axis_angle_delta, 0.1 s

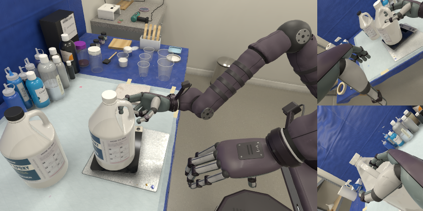R 784 3 267, 46 89 2, 89 -46 -2, 60, tips 15 5 139, 24 80 141, 6 79 140, -9 32 70, -23 32 62. L 521 183 308, 0 0 -100, -100 0 0, 114, tips 15 24 137, 21 -109 141, 4 -109 141, -13 -110 136, -28 -111 118. Camera 657 428 713, 8 -74 -67, -98 -17 8

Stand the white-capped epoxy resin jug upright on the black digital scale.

right position: -0.5 -0.1 0.1; rotation: -0.15 -0.83 0.54 0.1; gripper: 6.6; thumb: 0.0 -0.5 0.0; index: 0.0 0.5 0.0; middle: 0.0 0.5 0.0; ring: 0.0 0.0 -0.1; little: 0.0 0.0 -0.1
left position: 0.0 0.0 0.0; rotation: 0.26 -0.97 -0.02 0.1
